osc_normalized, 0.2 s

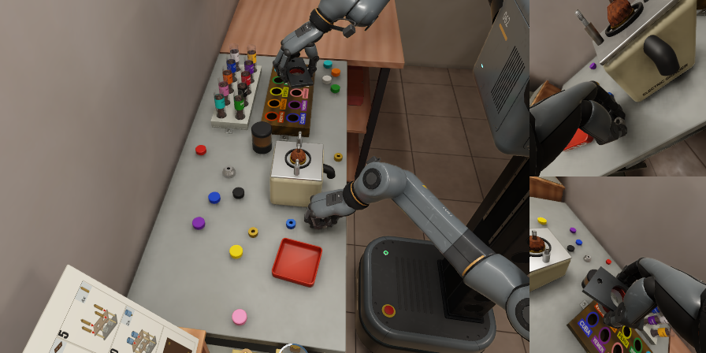R 540 -172 1016, 1 0 -100, 94 33 1, 52, tips 16 9 124, 26 78 125, 6 77 125, -14 43 57. L 429 155 818, -1 -1 -100, -100 -5 1, 10, tips 16 -30 123, 24 -57 125, 6 -58 124, -14 -43 56. Base. Camera 472 717 1642, 12 -64 -76, -99 -16 -2

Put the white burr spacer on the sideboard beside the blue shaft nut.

[-0.002, 0.007, 0.001, 0.000, 0.000, 0.000, 0.22, 0.000, 0.000, 0.000, 0.000, 0.000, 0.000, 0.000, 0.000, 0.000, 0.000, 0.000, 0.000, -0.003, 0.003, -0.018, 0.000, 0.000, 0.000, 1.00, 0.000, 0.000, 0.000, 0.000, 0.000, 0.000, 0.000, 0.000, 0.000, 0.000, 0.000, 0.000, 0.000, 0.000, 0.000]
